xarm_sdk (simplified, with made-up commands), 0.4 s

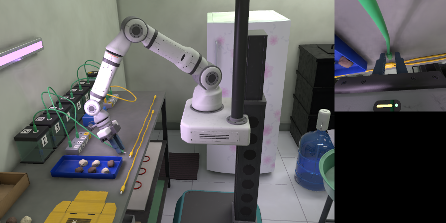R 436 249 820, -45 9 -89, -17 -99 -1, 21. Base. Camera 7 1367 1518, 17 -90 -41, -99 -16 -5
arm.set_servo_cartesian([436.4, 249.2, 820.4, -179.4, 27.5, -9.5])
arm.set_gripper_position(165)
base.move(0.0, 0.0, 0.0)

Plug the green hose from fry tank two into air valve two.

arm.set_servo_cartesian([436.8, 249.3, 820.1, -179.5, 27.5, -9.5])
arm.set_gripper_position(2)
base.move(0.1, 0.0, 0.0)
